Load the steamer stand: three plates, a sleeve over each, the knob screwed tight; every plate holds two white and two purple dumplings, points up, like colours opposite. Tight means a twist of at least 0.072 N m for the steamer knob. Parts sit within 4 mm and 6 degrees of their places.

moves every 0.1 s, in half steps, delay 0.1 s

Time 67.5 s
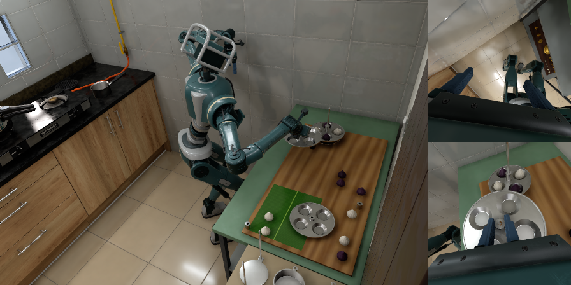C538 R582748574544571555578500438021e501721496 L500724714499600500529501404110e435680748

R509452574501538502500
R510452573501538502500
R510450573503538500500
R509450571503538500500
R509452571500538500500e607428567
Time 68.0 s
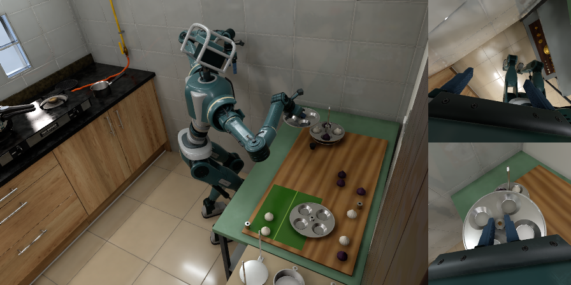C538 R585734595560571536551501414021e527709505 L500724714499600500529501404110e435680748

R511454570500538500500
R512460564502534499500
R513472556503526500500
R514486537500518500500
R513498520500510500500
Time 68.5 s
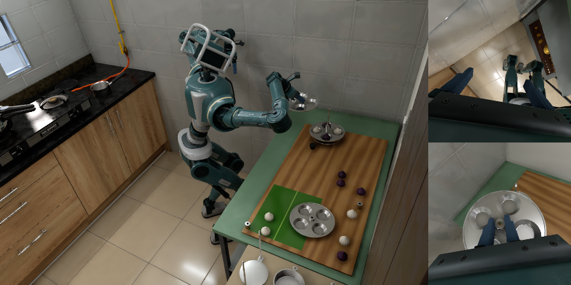C538 R588726610568571518525500403021e548693526 L500724714499600500529501404110e435680748

R509502508
hold
hold
R509500495
R524500492
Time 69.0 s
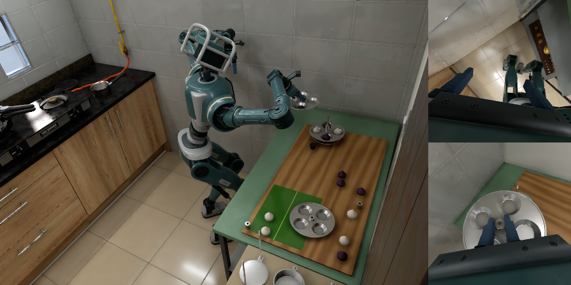C538 R590726611568571517524500403021e549693527 L500724714499600500529500404110e435680748

R545500486
R562498482
R577500479
R583500474e499508496
R577500476e500500500
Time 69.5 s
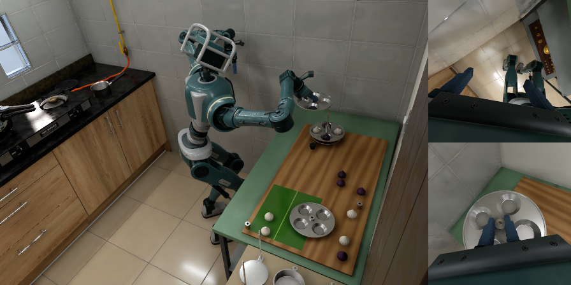C538 R608726606568572517524501403021e549696525 L500724714499600500529501404110e435680748

R565500480e504506502
R552500485e506506505
R541502488
R527504492
R512508496
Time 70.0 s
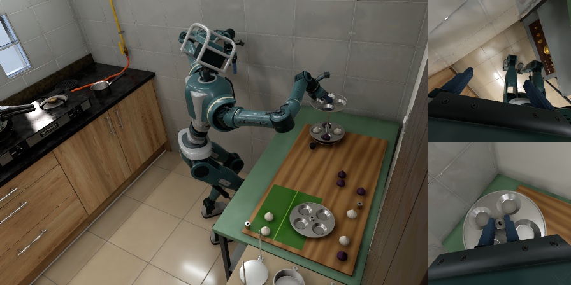C538 R622727602568571517524501403021e550697526 L500724714499600500529501404110e435680748

R504514499
R502518499
R500518500
R498514501
R498508501
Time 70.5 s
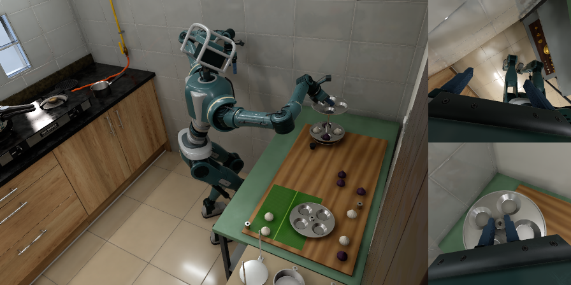C538 R622731602568571517524501403021e550699526 L500724714499600500529501404110e435680748

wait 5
R500498500
hold
R500498500
hold
hold
R500514500
R499534498
R499554498
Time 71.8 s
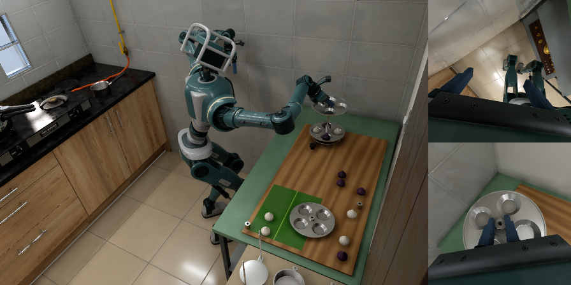C538 R622734602568571517524501403021e550700526 L500724714499600500529501404110e435680748

R500566500
R500572500e504518502
R498572501
R498562501
R499552498
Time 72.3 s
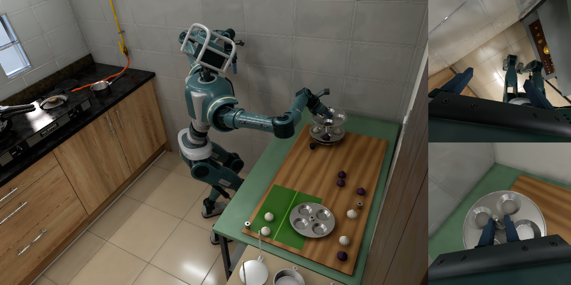C538 R622752602568571517524501403021e551707526 L500724714499600500529500404110e435680748

R500536500
R500522500
R500510500
R500502500500500500513
R500500500
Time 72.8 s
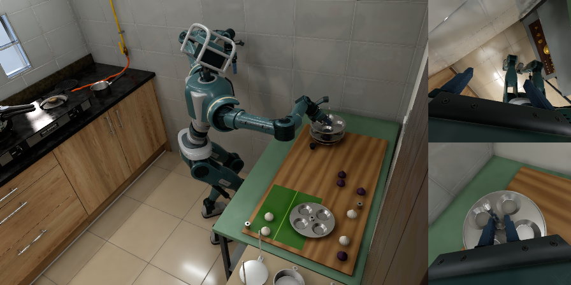C538 R622759602568571517524501403022e552709526 L500724714499600500529500404110e435680748

R500498500
R500496500
hold
hold
hold
R488492497
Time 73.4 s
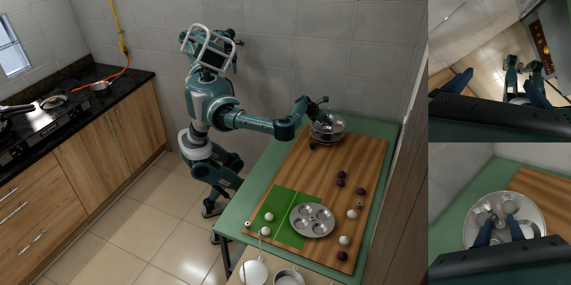C538 R622759602568571517524501403034e552709526 L500724714499600500529501404110e435680748

R473482491500498500500
R457472477500496500500
R448468465500494500511
R456476453500490500500
R473488442498486501500
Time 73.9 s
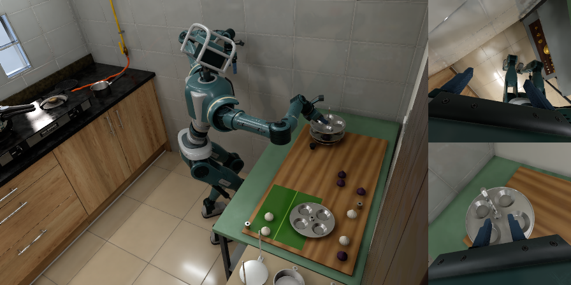C538 R612753596568571520528501404045e542709515 L500724714499600500529500404110e435680748

R492502428500482503500
R505510415501480502500
R514516406500484500500
R515518405499488498500
R518520405500490500500
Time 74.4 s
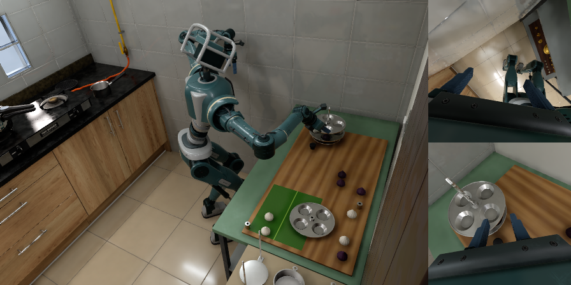C538 R612754576563571530541501409045e526713504 L500724714499600500529500404110e435680748

R520520404500492500500
R520520404500490500500
R518522405500490500500
R518522405499488498500
R518524408497486500500
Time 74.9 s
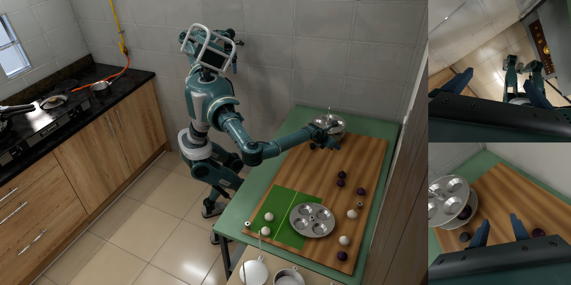C538 R617759550561571536549502413045e515716499 L500724714499600500529500404110e435680748

R517528414498488501500
R516532425500488500500
R509532450499492498500
R505528476499496498500
R502516493
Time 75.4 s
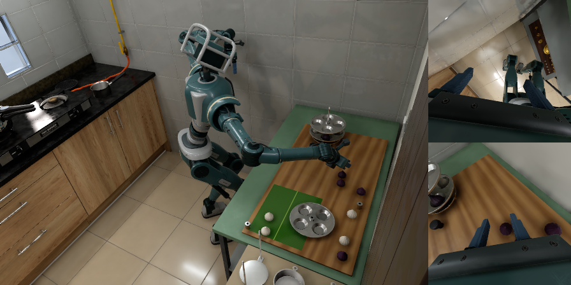C538 R621768528557571542559501419045e516716500 L500724714499600500529501404110e435680748

hold
hold
hold
R500510500
R498524501
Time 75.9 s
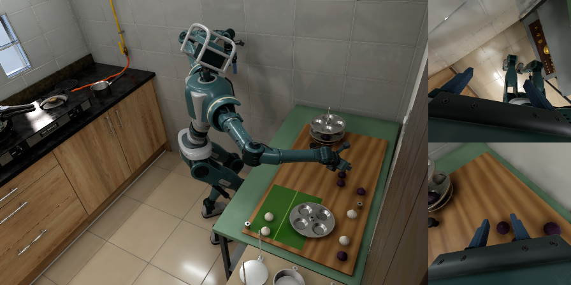C538 R621769527557570542559501419045e516716500 L500724714499600500529500404110e435680748

R498540501
R500546500500500500497
R500540500
R500526500
R500512500500500500497
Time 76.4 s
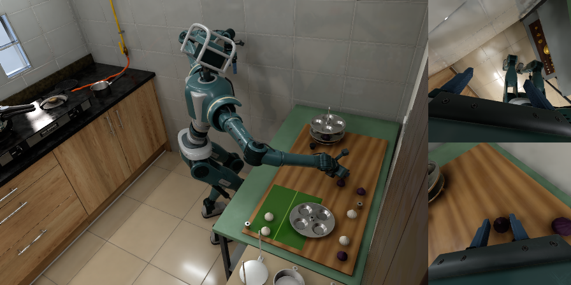C538 R621780528557570542559501419042e519717501 L500724714499600500529501404110e435680748

hold
R500500500500500500497
R500500500
R500500500500500500497
hold
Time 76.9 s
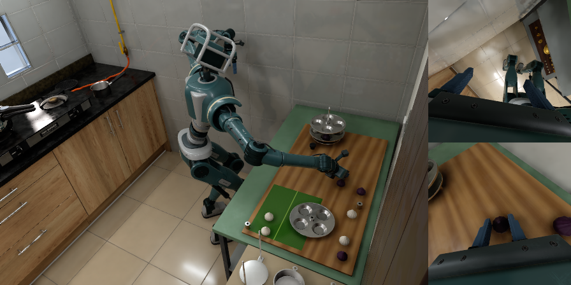C538 R621781528557570542559501419035e519717501 L500724714499600500529501404110e435680748

R500498500
R500484503500500500497
R499466506
R496446521500506500500
R495434539500510500497
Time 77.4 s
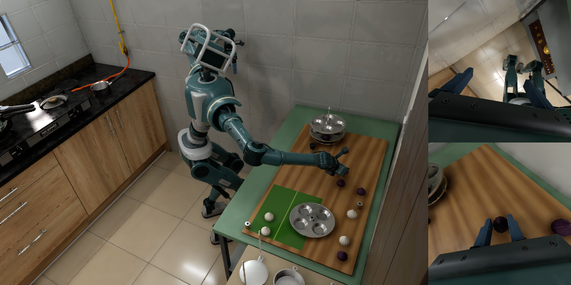C538 R621774530558571541557501418032e517717500 L500724714499600500529501404110e435680748

R490436563500516500500
R488448580500522500500
R487460588500524500500
R485468592500524500500
R484470593500526500497
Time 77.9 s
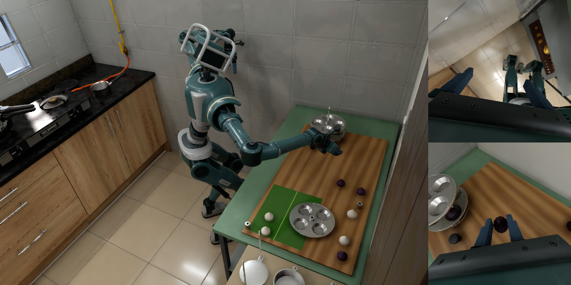C538 R618761549563571530543500410031e515716499 L500724714499600500529501404110e435680748

R485470592501526502496
R485470592503526500508
R485468592502526499500e568484533 Le500500500
R485468592500528500508
R485468592500528500500
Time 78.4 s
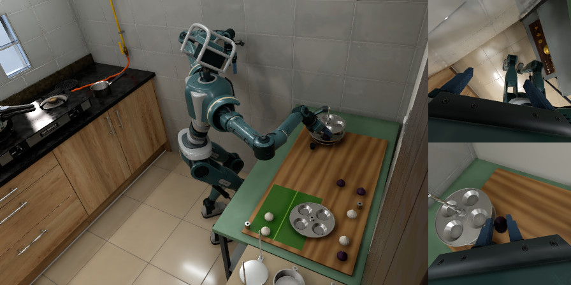C538 R613751577569571512517500401029e533713508 L500724714499600500529501404110e435680748

R489474594501528502500
R495476595501530502500
R502482594500532500500e589470606
R508488595500532500500
R514494590500530500500
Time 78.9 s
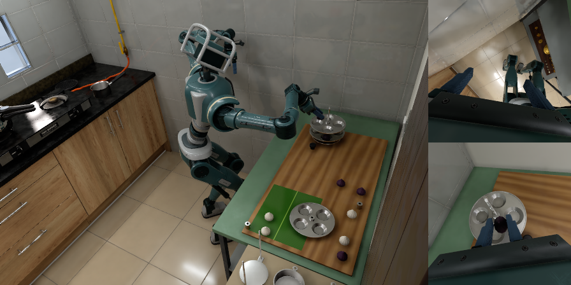C538 R612746603569572491488500401028e557706535 L500724714499600500529501404110e435680748

R517502581500528500500
R517506555500520500500
R516508528500510500500
R512506509
hold
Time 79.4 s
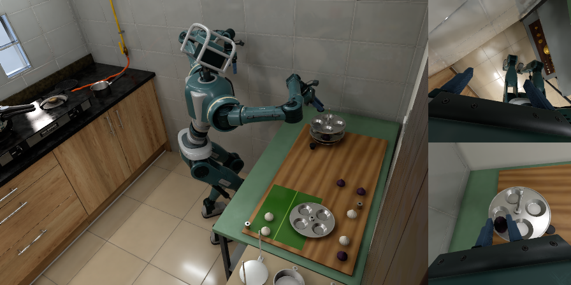C538 R616747616567572480472500404028e565706553 L500724714499600500529501404110e435680748

R500500500
hold
R502500499
R516502495
R533504490
R543512487
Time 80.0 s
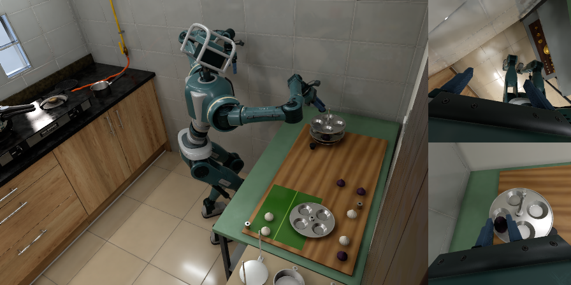C538 R620748615567572480472500404028e565706553 L500724714499600500529500404110e435680748

R543522487
R527536492
R509546498
R500542500
R498530501
